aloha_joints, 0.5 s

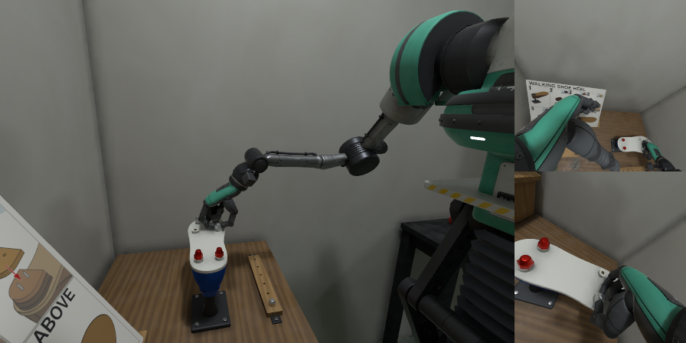R joints -1 38 -2 99 26 -59 21, 468 -385 168, -1 0 -100, 98 -20 -1, 4, tips 18 33 105, 18 61 108, 6 43 67, -10 40 60, -21 40 54. L joints 71 18 -25 100 57 -106 85, 499 30 646, -4 -73 -68, -93 -22 29, 96, tips 15 12 123, 21 -106 124, 4 -106 125, -13 -107 122, -28 -104 102. Torso joints 428. Base. Camera 514 262 494, -23 -94 -24, -97 23 2
[1.233, 0.313, -0.437, 1.738, 0.990, -1.842, 1.489, 1.00, 0.015, 0.012, 0.123, 0.021, -0.106, 0.124, 0.004, -0.106, 0.125, -0.013, -0.107, 0.122, -0.028, -0.104, 0.102, -0.021, 0.672, -0.036, 1.721, 0.457, -1.037, 0.371, 0.04, 0.018, 0.033, 0.105, 0.018, 0.061, 0.108, 0.006, 0.043, 0.067, -0.010, 0.040, 0.060, -0.021, 0.040, 0.054, 0.428, 0.000, 0.000, 0.000]

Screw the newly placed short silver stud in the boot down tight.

[1.233, 0.312, -0.437, 1.741, 0.989, -1.843, 1.492, 1.00, 0.015, 0.012, 0.123, 0.021, -0.106, 0.124, 0.004, -0.106, 0.125, -0.013, -0.107, 0.122, -0.028, -0.104, 0.102, 0.149, 0.323, -0.045, 1.651, -0.251, -1.519, 1.142, 0.00, 0.018, 0.038, 0.103, 0.019, 0.054, 0.105, 0.006, 0.044, 0.063, -0.010, 0.041, 0.057, -0.021, 0.041, 0.051, 0.428, 0.000, 0.000, 0.000]
